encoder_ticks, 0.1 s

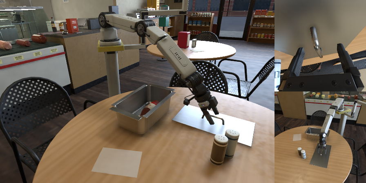R joints -33 90 38 30 24 -35, 672 413 29, 31 44 -85, -71 70 11, 68. Camera 1265 -19 475, -89 14 -43, 17 99 -3
1670,3075,2485,2385,2319,1653,68

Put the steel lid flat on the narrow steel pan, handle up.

1670,3075,2484,2385,2319,1653,28
